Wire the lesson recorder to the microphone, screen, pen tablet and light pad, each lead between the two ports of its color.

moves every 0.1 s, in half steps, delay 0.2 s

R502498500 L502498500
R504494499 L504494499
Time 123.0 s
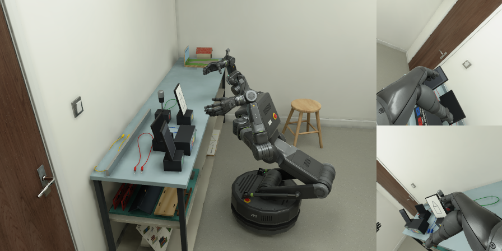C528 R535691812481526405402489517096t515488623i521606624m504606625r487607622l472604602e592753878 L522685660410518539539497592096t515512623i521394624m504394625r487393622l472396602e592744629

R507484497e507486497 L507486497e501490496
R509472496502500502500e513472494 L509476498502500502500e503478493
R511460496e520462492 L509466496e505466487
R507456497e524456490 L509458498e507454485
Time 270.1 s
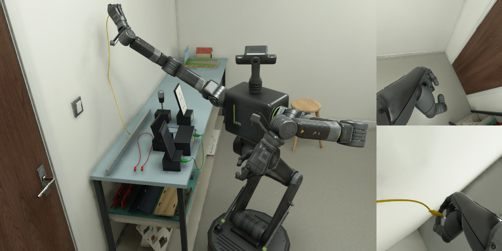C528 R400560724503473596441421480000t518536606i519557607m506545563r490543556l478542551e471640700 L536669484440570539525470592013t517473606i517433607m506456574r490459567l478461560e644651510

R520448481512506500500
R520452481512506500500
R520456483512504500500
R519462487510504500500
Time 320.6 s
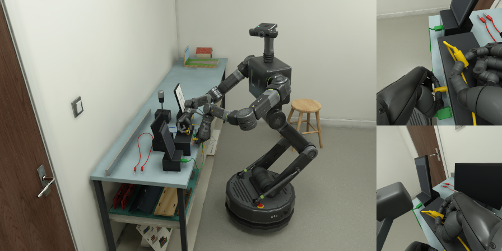C528 R486738676528559425408494461000t518535606i519556608m507545563r490543556l478542551e539725786 L501759686457583536498459591000t515464606i519443608m507456566r490458559l479459553e569696633

R502488502496502497500t502520487i504481486m500501499r500501499l500501499 L500498500t502506501i499493500m500501504r500500504l500500502
R502492502t501516491i503484490m500501498r500501498 Li500498500m500500502r499500504l500500502
R502494500t501512493i503487492 Lt500499500r499500505l500500502
Rm500499500 Lt500499500r499501505l500500502
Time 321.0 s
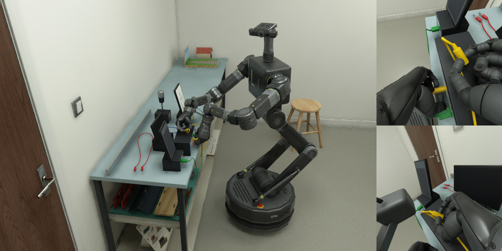C528 R486736676528557423408495462001t518535606i519556608m507546562r490543556l478542550e539726787 L501758686458583537502460592010t518471606i517435608m507457573r490459564l478460557e569695632

Rr500500501l501500501 Lr500501504
hold
Ll501501501
hold
L502494500
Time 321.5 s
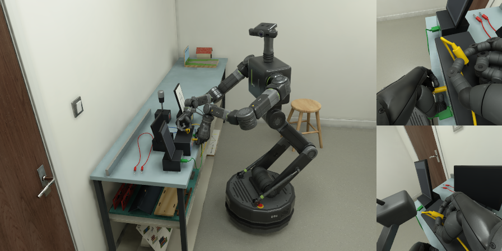C528 R486736676528557423407495462001t518535606i519556608m507545562r490544556l478542550e539726787 L501758686459583537501460592009t518470607i518436608m507457574r490461568l478460559e569695632

R502494502 L504488501r501500500
R502490502 L508472500
R502486502 L515454499r500500499
R502482502 L519440498r500499497
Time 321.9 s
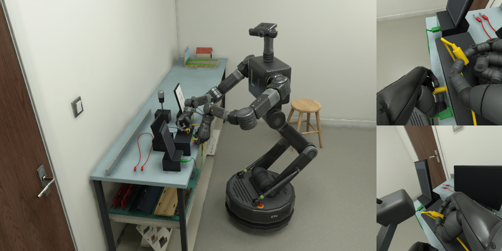C528 R486736676528557423408495462001t518535606i519556608m507545562r490544556l478542550e539725787 L501757686459583537501460592009t518470607i518436608m507457574r490461569l479461560e569694632

R504478503 L523434496
R508476510502502502500 L523450486498508498500e517470475
R513476519503504507500 L519474467499518494500e531474465
R517476520502504511500 L515492452500524492500e542480461
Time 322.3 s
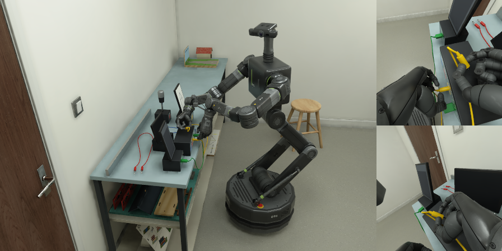C528 R487732676528557423407495462001t518535606i519556608m507545562r490544556l478542550e538725787 L505745685459583537502460591009t518470607i518436608m507457574r490460566l479461560e572689628

R516474511502504513500 L512496447500526492500
R514474503499502514500e498500508 L510498447500526492500
R508478500499502514500 L508498449498526491500
R503482496497500514500 L506498448498526491500
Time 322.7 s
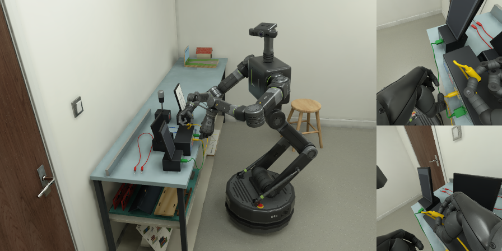C528 R489727679521560423407488465001t518535606i519556608m507545562r490544556l478542550e539726790 L508744675470585543515460590009t518470607i518436608m507457574r491460566l479461560e581685620

R501482494495500513500 L506498448498524491500
R499486494496500511500 L505500454498520491500
R499488494496500509500 L505498466497516493500
L504498480
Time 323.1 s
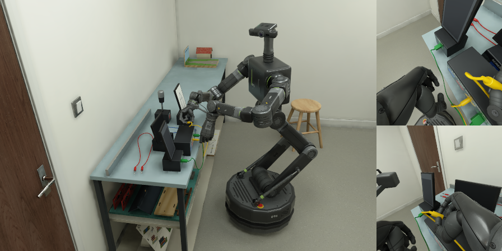C528 R489724677515560422408479466001t518535606i519556608m507545562r490544556l478542550e539726790 L510744664483587546528459587009t518470607i518436608m507457574r491460566l479461560e588684616

R502496500498500502500
hold
hold
hold
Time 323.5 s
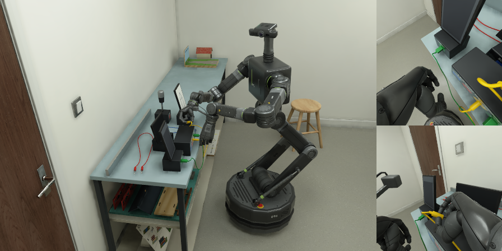C528 R489723676513560421409476466001t518535606i519556608m507545562r490544556l478542550e539726790 L511744660488588546532459586009t518470607i518436608m507457574r491460566l479461560e589683615

L502498502500502500500
hold
hold
hold
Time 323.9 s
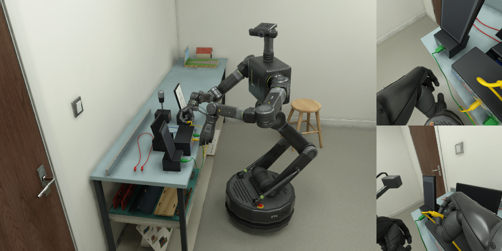C528 R489723676513559421409476466001t518535606i519556608m507545562r490544556l478542550e539726790 L511744660488588546532459586009t518470607i518436608m507457574r491460566l479461560e589683615

B500499501
B498492503
B495482508
B492470513
B490459518
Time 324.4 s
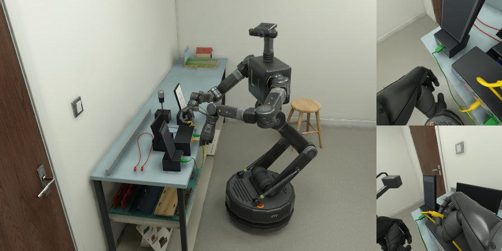C528 R490724677514560421409476465001t518535606i519556608m507545562r490544556l478542550e539727793 L512745662488588547531459586009t518470607i518436608m507457574r491460566l479461560e590683618

B488450521
B487443524
B486438526
B485437527
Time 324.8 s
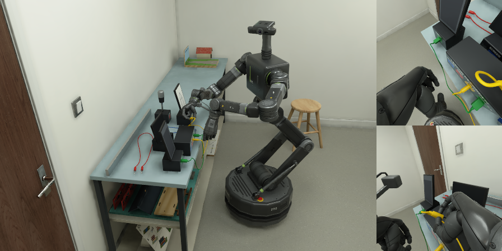C528 R494723692519559422412476460001t518535606i519556608m507545562r490544556l478542550e536727809 L517744678485588545526459588009t518470607i518436608m507457574r491460566l479461560e598683638

B485436528
B486439527
B487443525
B488449522
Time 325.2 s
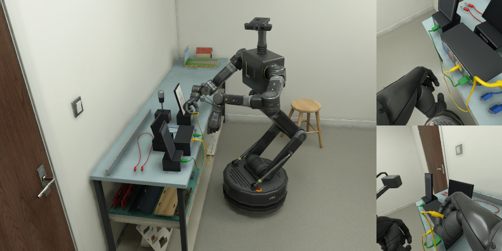C528 R499723708525559423415475453001t518535606i519556608m507545562r490544556l478542550e532727824 L522744695482588544520459589009t518470607i518436608m507457574r491460566l479461560e605683658

B490457518
B492467514
B495479509
B498491504
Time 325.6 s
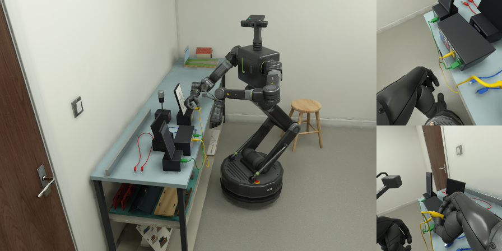C528 R501723723530559425418475448001t518535606i519556608m507545562r490544556l478542550e526726844 L526744712479588542513460591009t518470607i518436608m507457574r491460566l479461560e612683683

hold
hold
hold
hold
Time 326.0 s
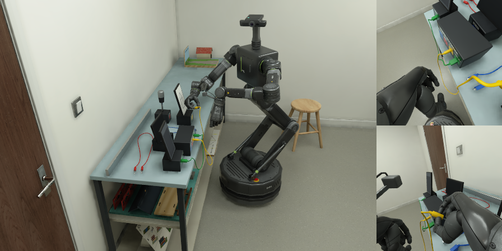C528 R502723723530560426419476447001t518535606i519556608m507545562r490544556l478542550e526726845 L526745712478588543513459590009t518470607i518436608m507457574r491460566l479461560e612683686

hold
Rt502514493i502488493m500500501
hold
hold
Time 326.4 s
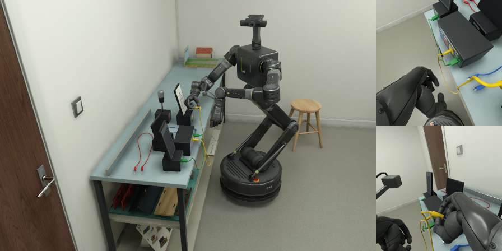C528 R501723724530559425419476447001t518535606i519556608m507545562r490544556l478542550e526727845 L526744713478588543513459590009t518470607i518436608m507457574r491460566l479461560e612683685

hold
hold
Rt504514492
Ri498488492
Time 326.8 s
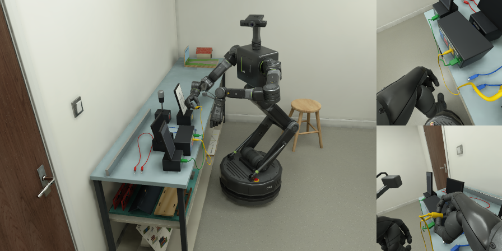C528 R502723724530559426419476447000t516535607i524555608m507545563r490544556l478542550e526726845 L526744713478588543513459590009t518470607i518436608m507457574r491460566l479461560e612683686

hold
hold
Rt503514492i502489493
hold
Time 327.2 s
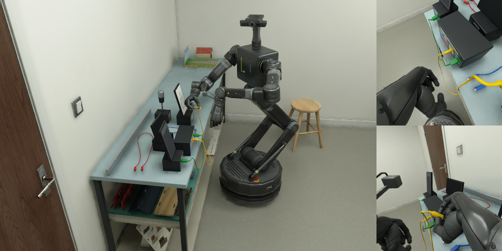C528 R501723724530559426419476447001t518534606i519556608m507545563r490544556l478542550e526726845 L526744713478588543513459590009t518470607i518436608m507457574r491460566l479461560e612683686

hold
Ri496487491
hold
hold
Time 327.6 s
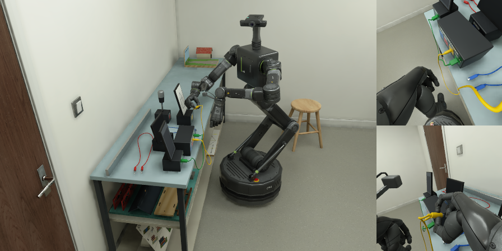C528 R501723724530559426419476447000t517535606i526554608m507545563r490544556l478542550e526726845 L526744713478588543513459590009t518470607i518436608m507457574r491460566l479461560e612683686

Rt504514492i500488493
hold
hold
Rt502514493i498487491
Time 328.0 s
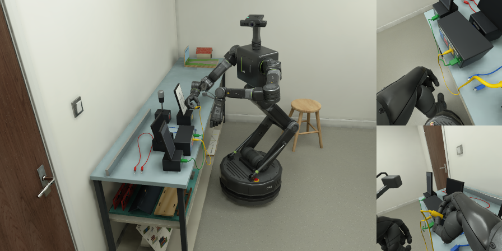C528 R501723724530559426419476447001t520534606i523556609m507545563r490544556l478542550e526726845 L526744713478588543513459590009t518470607i518436608m507457574r491460566l479461560e612683686

L502496502t500502500i500499500
R503502505500500502500 L499480504498502500500t499503500i499497500
R505508507499502504500 L495460507498506500500
R508514512498504508500i501488493 L488434510496512501500
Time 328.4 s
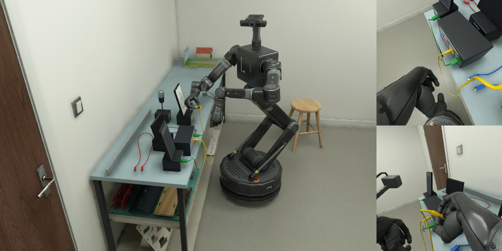C528 R502723724530560425419475447001t520535606i520556608m507545563r490544556l478542550e526727845 L526743713479588542513460591011t518472606i518434608m507457574r491460566l479461560e612683686

R508518512498504510500 L484416511494516501500
R506518509498504512500 L477412512494522497500
R505518507498504512500 L469418512497526495500
R503518505495502513500 L457440512497528493500e454468516
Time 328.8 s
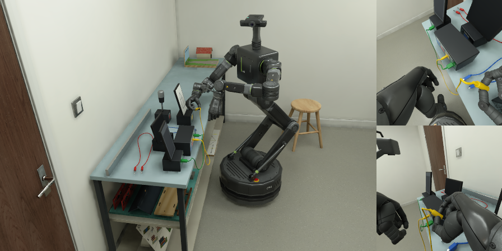C528 R503727725524561424419470450000t521535606i518556609m507545563r490544556l478542550e529731847 L523728715484589542523463590013t517473606i517433608m507457574r491460566l479461560e609678686

R499520504495502513500 L445462510500528490500
R498524502496500511500 L434488516503526486500
R496524497494498509500 L425508520505522485500
R495522495495498507500 L436520524503516486500
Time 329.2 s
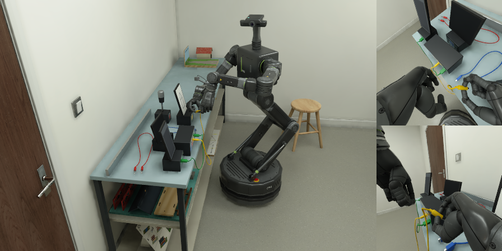C528 R502731726518560422421462452000t521535606i518556609m507545563r490544556l478542550e531733848 L514720716496590543536461585013t517473606i517433608m507457574r491460566l479461560e601673689

R495516495495498505500 L457522522502510490500
R498506498497498504500 L481514515
L495504507500502500500
hold
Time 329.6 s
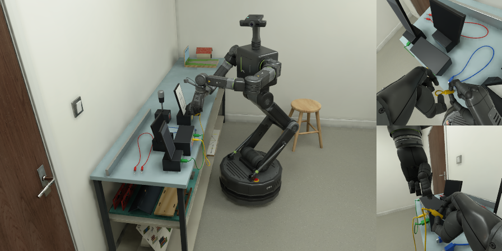C528 R501736724517558421424457452000t521535606i518556609m507545563r490544556l478542550e532734849 L503725720509589546541455579013t517473606i517433608m507457574r491460566l479461560e586675697

R502498502 L502498502
hold
hold
hold
Rt500513493 L501498506
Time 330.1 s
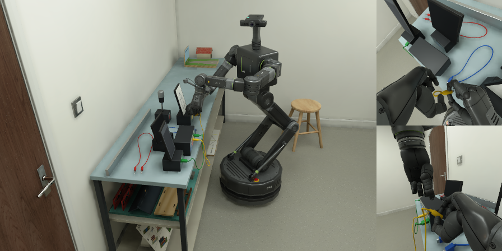C528 R501736724517559421424456452000t521535606i518556609m507545563r490544556l478542550e532734849 L503725720509589545541455579013t517473606i517433608m507457574r491460566l479461560e585675697

hold
hold
hold
L498506508496504491500
L497516514489508482500
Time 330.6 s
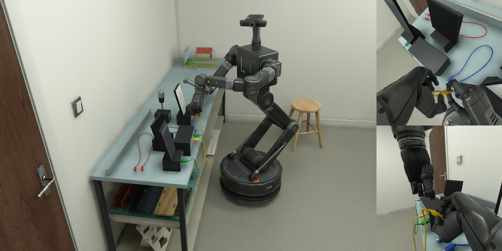C528 R501736724517559421424457452001t520535606i518556609m507545563r490544556l478542550e532734849 L503725721509589545541455579013t517473606i517433608m507457574r491460566l479461560e585675697

L495522517487510475500
L497524518486510477500
L503526517491508486500
L509528514
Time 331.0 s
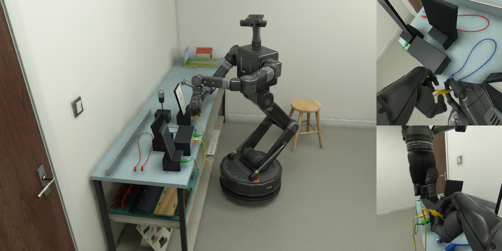C528 R501736724517559421424457452001t520535606i518556609m507545563r490544556l478542550e532734849 L502729723523589539540455580013t517473606i517433608m507457574r491460566l479461560e577675704

L512524511
L509518508
L505510507
L503506507
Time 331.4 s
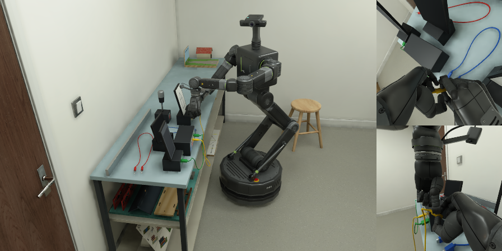C528 R501736724517559421424456452001t520535606i518556609m507545563r490544556l478542550e532734849 L504734725528589536540456580013t517473606i517433608m507457574r491460566l479461560e577677705

hold
Lm499500500
Rt501514492i503486491
Rt501513493i503487492
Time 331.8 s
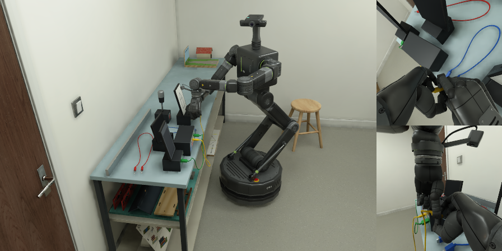C528 R501736724517559421424457452001t519535606i519556609m507545563r490544556l478542550e532734849 L504736726527589536540456580013t517473606i517433608m507457574r491460566l479461560e577678704

Lm500500501
Lt501496500i501504500
Rt501513493 Lt501495500i501505500
Li501505500
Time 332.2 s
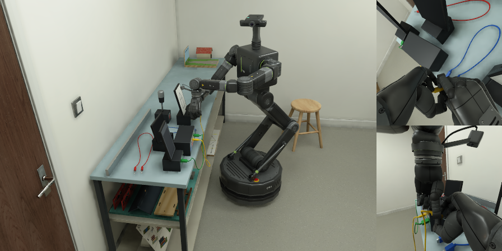C528 R501736724517559421424456452001t519535606i518556609m507545563r490544556l478542550e532734849 L504736726527589536540456580013t517473607i517433608m506457574r491460566l479461560e577678704

Lt500502500i500505500
Li500505500
Lt500501499i500501499
Lt500496498i501504497m500500499r500500499l500500499
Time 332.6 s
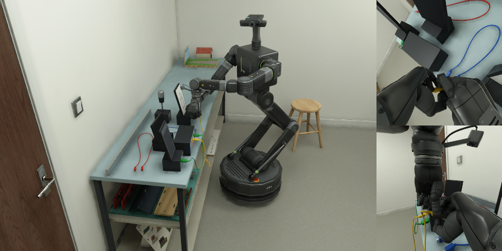C528 R501736724517559421424456452001t518535607i518556609m507545563r490544556l478542550e532734849 L504736726527589536540456580008t517471607i518438608m506457574r491460566l479461560e577678704

Rt501515491i503485490 Lt500495498i501504497m500500498r500500498l500500498
Rt501513493i503487492 Lt501494499i501506498m500500497r500500497l500500498
Lt501495499i501506498l500499498
Lt501495499i501506498m500499498r499499498l500499498
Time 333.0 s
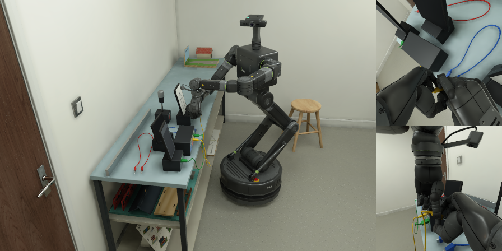C528 R501736724517559421424456452001t518535606i519556608m507545563r490544556l478542550e532734849 L504736725527589536540456580005t517469605i518440607m506457572r491460565l479461559e577678704

Rt502515492i503486491 Lt500495498i501507497
Rt502518490i504484489 L501498504500500500500t500495499i501508497
Rt503520488i505481487 Lt500494498i501509496m500500499r500500499
Rt503522485i505479484 Lt501494498i502509496l501500499
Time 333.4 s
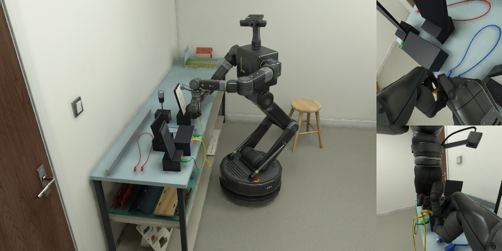C528 R501736724517558421424456452001t518535606i519556608m507545563r490544556l478542550e532734849 L504736725527589536540456580001t518465604i519442607m506456570r490459562l478460556e577678704

Rt503525483i505478482 Lt501493497i502510495r500500499
Rt504526482i506477481 Lt501492497i502511495m500500499
Li502511494r500500499l500500499
hold
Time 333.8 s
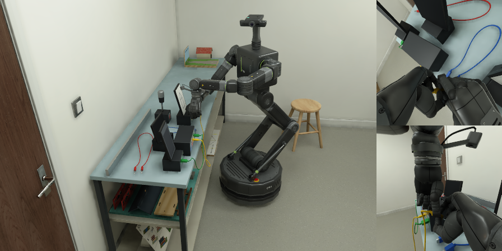C528 R501736724517558421424456452000t518535606i519556608m507545563r490544556l478542550e532734849 L504736725527589536540455580000t518465605i519442608m506456569r490459562l479460556e577678704

Rt503524484i505478483 Lt501491496i502512493r500499499
Rt501512494i502489494 Lt501490495i501513492m500500499
Rt500499500i500499500
Ri500501500 Lt501489495i502514492r500500499
